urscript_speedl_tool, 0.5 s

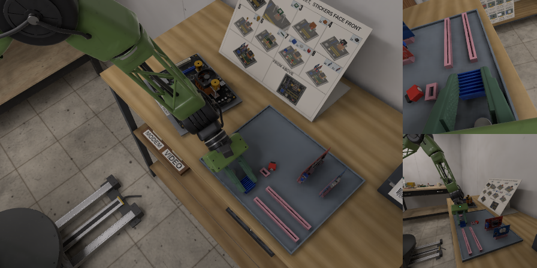R 67 830 350, 54 54 -65, -77 0 -64, 33. Base. Camera 850, -6 84 53, 100 8 0

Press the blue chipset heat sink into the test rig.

speedl(in_tool([0.057, -0.002, -0.052, 0.00, 0.00, 0.00]), a=5)
rq_move(255)
set_base([0.000, 0.000, 0.000])
